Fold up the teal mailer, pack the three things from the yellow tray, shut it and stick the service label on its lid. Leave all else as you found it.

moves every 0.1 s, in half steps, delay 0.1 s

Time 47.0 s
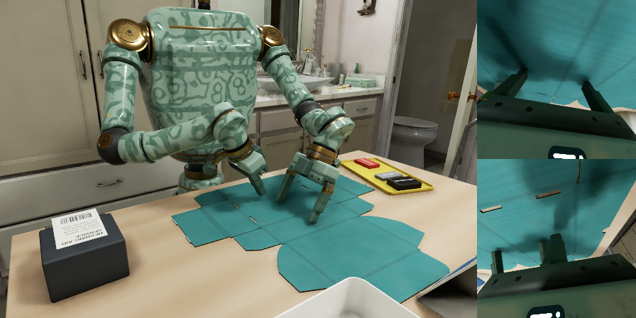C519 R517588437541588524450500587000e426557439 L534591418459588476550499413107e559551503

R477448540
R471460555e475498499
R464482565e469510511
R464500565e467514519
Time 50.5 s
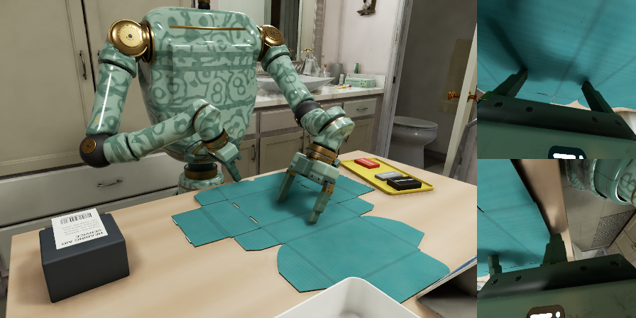C519 R502589463540588524450499587000e411562448 L534591417459588476550499413107e559550503

R507468485
R510466480
R514464474e518490478
R517466468
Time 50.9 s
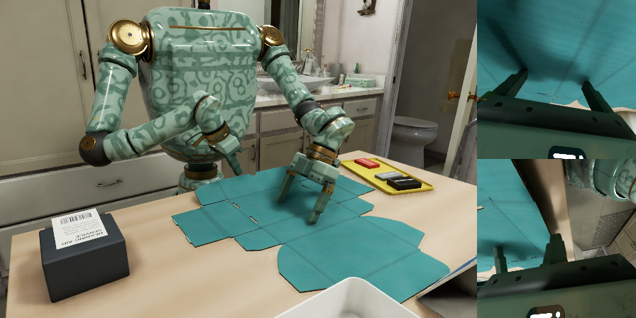C519 R503583461540588524450499587000e414560444 L534591417459588476550499413107e559550503

R522470462
R525476457
R526490450
R526496455
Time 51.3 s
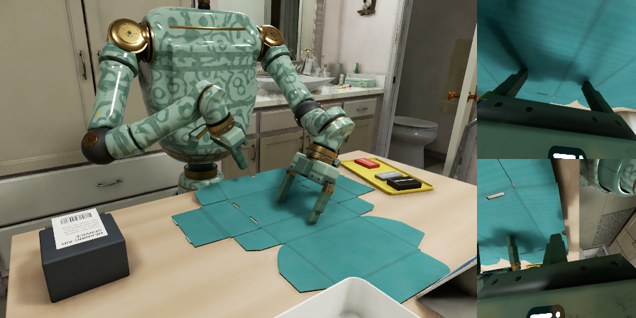C519 R508578452540588524450499587000e419556439 L534591417459588476550499413107e559551503

R524504454
R523510455
R524516458e521504504
R523520460
